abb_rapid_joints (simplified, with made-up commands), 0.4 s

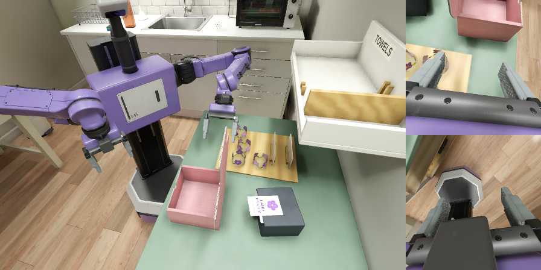R joints 164 52 40 126 -19 -100 83, 367 -213 925, 0 0 -100, 0 -100 0, 94. L joints 105 74 87 132 77 60 -5, 469 137 893, 46 -54 -71, -76 -65 0, 94. Torso joints 558. Base. Camera 900 -203 1418, -62 39 -68, 57 82 -6
T_ROB_R: MoveAbsJ [164.4,51.9,40.1,125.9,-18.6,-100.0,82.8], v10, fine, tool0;
T_ROB_R: g_MoveTo 94.0;
T_ROB_L: MoveAbsJ [105.1,74.1,87.1,132.0,76.7,60.1,-4.8], v10, fine, tool0;
T_ROB_L: g_MoveTo 94.0;
Set_torso [558.3];
Set_base [0.0,0.0,0.0];

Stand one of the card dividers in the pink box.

T_ROB_R: MoveAbsJ [164.8,51.9,40.3,126.4,-18.4,-99.9,83.2], v150, fine, tool0;
T_ROB_L: MoveAbsJ [105.4,74.9,87.2,132.8,76.7,60.3,-4.8], v150, fine, tool0;
Set_base [51.0,0.0,0.0];
